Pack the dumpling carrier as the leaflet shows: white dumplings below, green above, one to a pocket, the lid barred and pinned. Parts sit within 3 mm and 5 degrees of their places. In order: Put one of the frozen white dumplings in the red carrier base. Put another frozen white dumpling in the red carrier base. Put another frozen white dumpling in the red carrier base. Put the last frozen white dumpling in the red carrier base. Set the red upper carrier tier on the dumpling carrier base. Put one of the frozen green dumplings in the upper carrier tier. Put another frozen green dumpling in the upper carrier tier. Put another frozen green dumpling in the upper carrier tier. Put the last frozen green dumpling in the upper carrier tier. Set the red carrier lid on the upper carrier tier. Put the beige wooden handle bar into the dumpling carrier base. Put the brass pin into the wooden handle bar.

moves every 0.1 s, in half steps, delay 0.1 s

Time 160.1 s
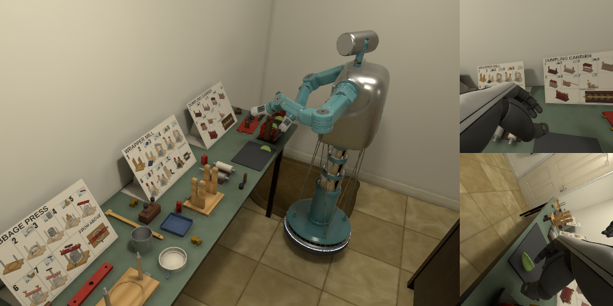C534 R589781697459588522453499412029t515516624i515578626m507543574e648717772 L552730663497587550600500506022t515472624i521435625m504435625e614680577

R440526463509490513500e502530434
R456518480502496505500e505524453
R475510492e504514478
hold
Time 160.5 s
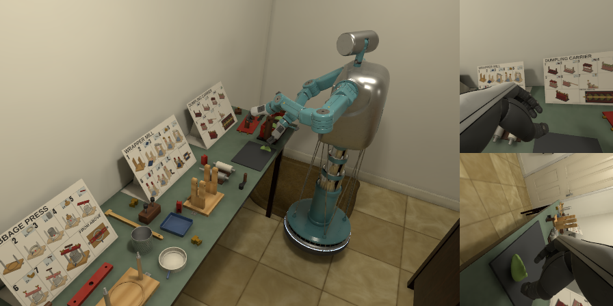C534 R579784691452585523457501410029t515516624i515578626m507543574e648722761 L552730663497587550600500506022t515472624i521435625m504435625e614680577

hold
hold
R503518504e511516496
R503534504e522530491
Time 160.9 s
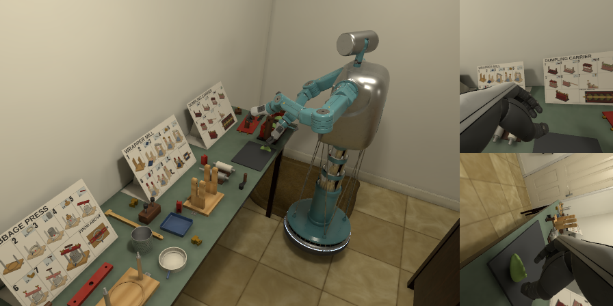C534 R579786692452585523457500410029t515516624i515578626m507543574e649723761 L552730663497587550600500506022t515472624i521435625m504435625e614680577

R503538504e527534487
R502532501e523530485
R500524500e515520487
R500518500
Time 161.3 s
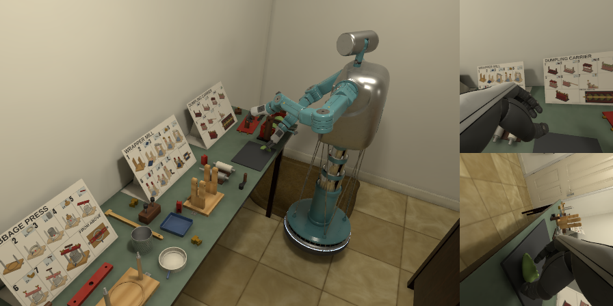C534 R579793692452585523457500410029t515516624i515578626m507543574e653729758 L552730663497587550600500506022t515472624i521435625m504435625e614680577

R500510500
hold
Rt501500500
Ri501500500
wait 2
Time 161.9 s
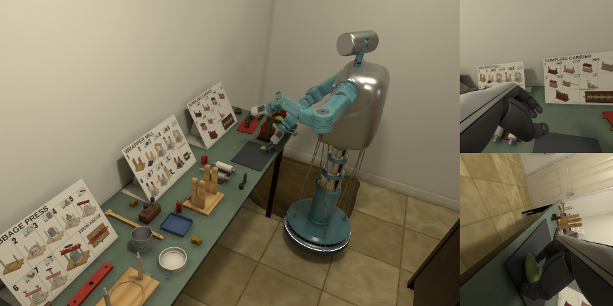C534 R579793692452585523457500410029t515516624i515578625m507543574e653730757 L552730663497587550600500506022t515472624i521435625m504435625e614680577

R501502503t501503500i501497500
Rt501505500i501495500
Ri500495500
Rt500505500i500495500
Rt500504500i500495500
Rt500504500i500495500
Rt501502500i501496500
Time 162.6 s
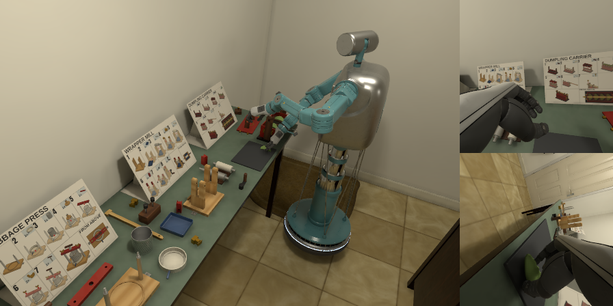C534 R579793692452585523457500410023t515520624i515573626m507543573e654730757 L552730663497587550600500506022t515472624i521435625m504435625e614680577

Rt501503499i501496499m500500498
Rt501505499i501494499m500500497
Rm500500497
R499502502m500500497
R499494502
R499484502
R502466501
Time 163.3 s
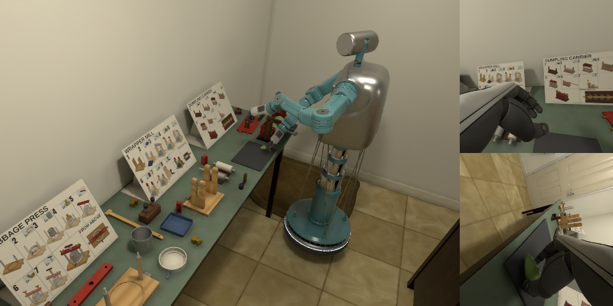C534 R579792692452585523457500410022t515521624i515572625m507543569e653729758 L552730663497587550600500506022t515472624i521435625m504435625e614680577

R505452503
R521436513
R538428523
R555430537504500497500
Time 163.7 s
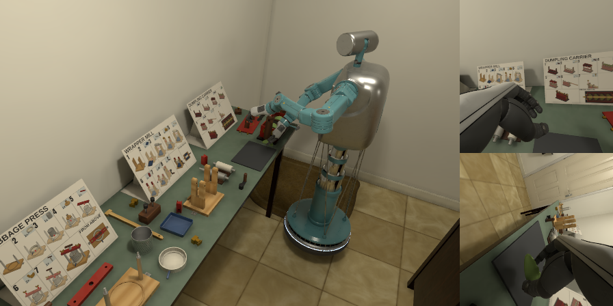C534 R582781694452585523457500410022t515521624i515572625m507543569e652728763 L552730663497587550600500506022t515472624i521435625m504435625e614680577

R565438548507500495500
R568450561512500495500e515478572
R565460571512500495500e520474572
R557470582513500493500e526474573
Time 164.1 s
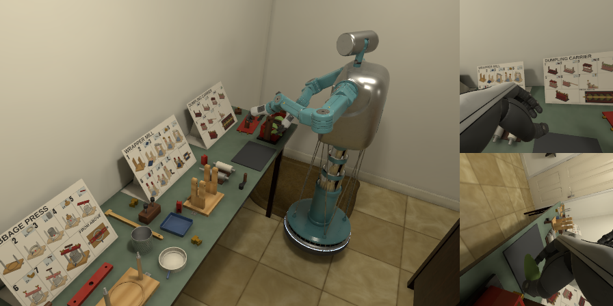C534 R596769705454585527458506410022t515521624i515572625m507543569e655724778 L552730663497587550600500506022t515472624i521435625m504435625e614680577

R547480590514500494500e529472572
R534488597514502494500e531468572
R522494603514502494500
R510500606515500492500
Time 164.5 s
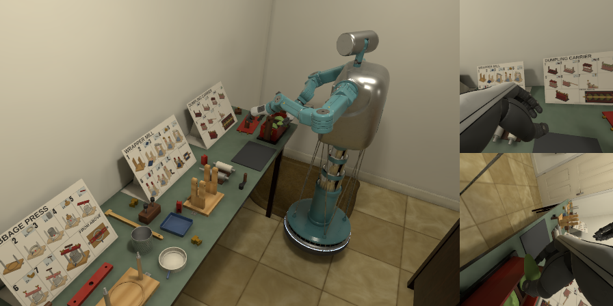C534 R605765727458583536458518411022t515521624i515572625m507543569e664717797 L552730663497587550600500506022t515472624i521435625m504435625e614680577

R499506605513500493500
R488510599510500494500
R482512589509502496500
R481510569506502496500
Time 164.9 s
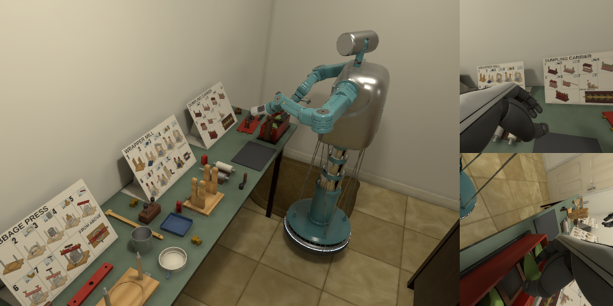C534 R604766746461582542459526413022t515521624i515572625m507543569e670711805 L552730663497587550600500506022t515472624i521435625m504435625e614680577

R484508550
R489504526503500499500
hold
hold
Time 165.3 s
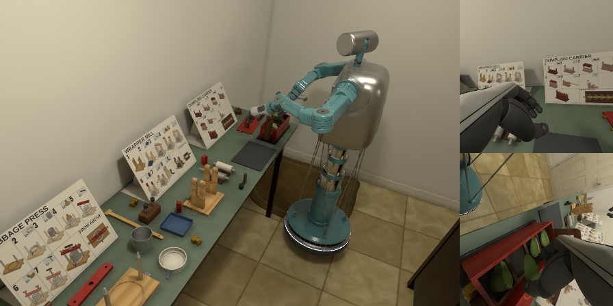C534 R602767755463581544459528413022t515521624i515572625m507543569e673708809 L552730663497587550600500506022t515472624i521435625m504435625e614680577

hold
hold
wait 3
R501518498500498500500
R502534496
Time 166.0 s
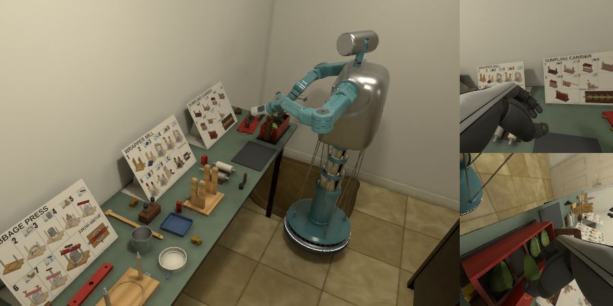C534 R602768755462581545459528414022t515521624i515572625m507543569e673708809 L552730663497587550600500506022t515472624i521435625m504435625e614680577

R501540498
R500536500
R500528500
R500520500t500504500i500496500m500500499
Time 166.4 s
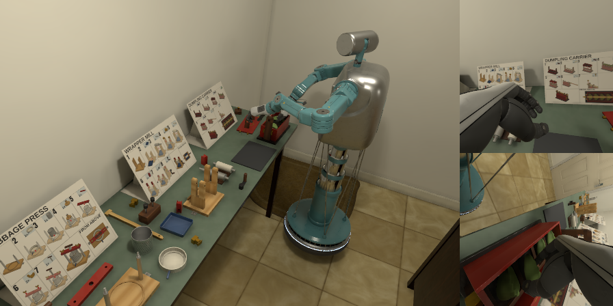C534 R602776755462581545459529413022t515521624i515572625m507543569e673712807 L552730663497587550600500506022t515472624i521435625m504435625e614680577

R501512498t500501500i500499500
Rt500499500i500501500m500500501
Rt500499500i500502500m500500501
Rt500499500
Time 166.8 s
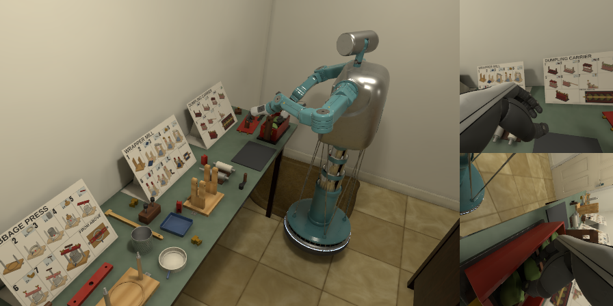C534 R602778754462581544459529413024t515519624i515572626m507543569e674713807 L552730663497587550600500506022t515472624i521435625m504435625e614680577

hold
Ri500502500
hold
Ri500503500
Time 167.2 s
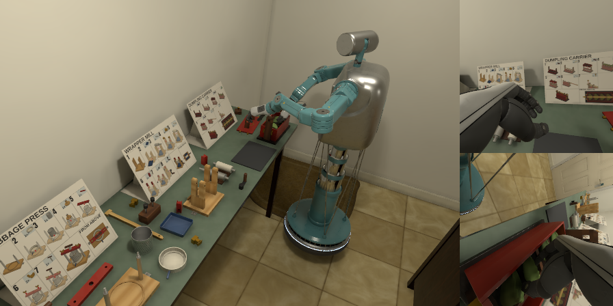C534 R602778754462581544459528413024t515519624i515573626m507543569e674713807 L552730663497587550600500506022t515472624i521435625m504435625e614680577

hold
R500500500497500501500
R500500500494500504500i501502500
R499498502490502506500i501502500
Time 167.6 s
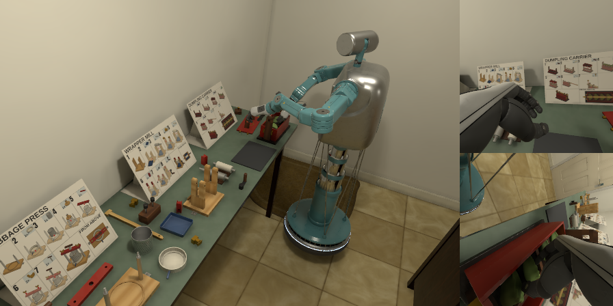C534 R602778754462582543459527413025t515519624i515575625m507543569e675713807 L552730663497587550600500506022t515472624i521435625m504435625e614680577

R499496502482506509500
R500496500477506511500m500500501
R499496497473506513500i499499500m500500502
R497496496470504516500m500500503
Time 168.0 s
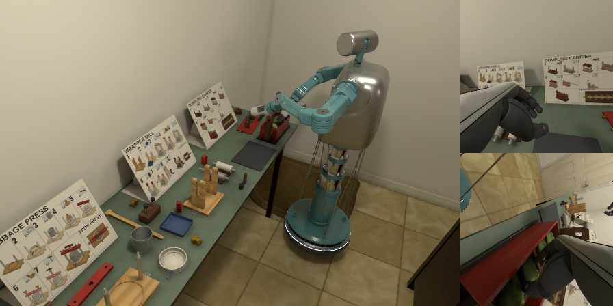C534 R602777754457584533455512412026t515519624i516576625m507543570e681715809 L552730663497587550600500506022t515472624i521435625m504435625e614680577

R496498494472502515500m500500503
R495498493476502513500
R495498493482500509500m500500502
R497500496487500507500
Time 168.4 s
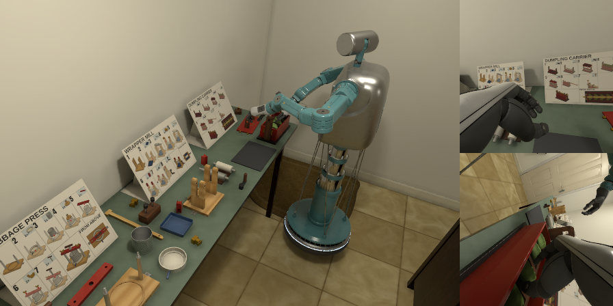C534 R600776752450584518453491412026t515519624i515575625m507543573e687717810 L552730663497587550600500506022t515472624i521435625m504435625e614680577

R498500499
hold
hold
R498500495
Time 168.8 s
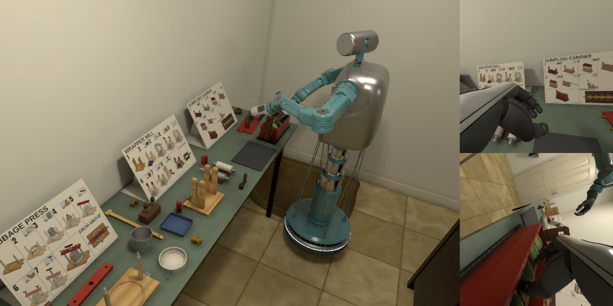C534 R600776752448584515453486413026t515519624i515575625m507543574e688718810 L552730663497587550600500506022t515472624i521435625m504435625e614680577

R497500492
R499500493
hold
hold
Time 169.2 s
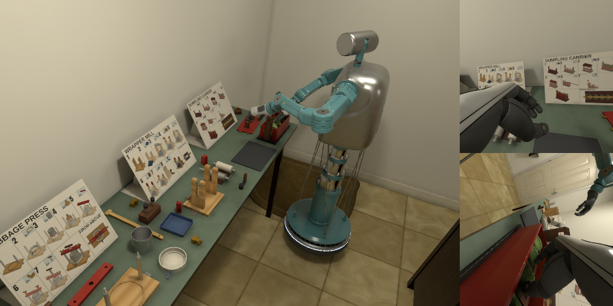C534 R600776751448584515453486413026t515519624i515575625m507543574e688719810 L552730663497587550600500506022t515472624i521435625m504435625e614680577

hold
R501486503
R503470504t500503500i500497500
R501454503t500509500i500491500e494470517
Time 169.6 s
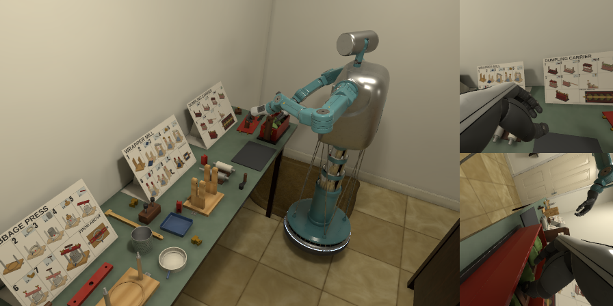C534 R600775750448584515453486413026t515519624i515575625m507543574e688718810 L552730663497587550600500506022t515472624i521435625m504435625e614680577

R496446498500498500500t501512500i501488500e487466516
R479454487497496501500t501503499i501496499
R462476477494494499500t501513497i502487497m500500498
R445504466490490497500t500503500i500497500m499500500
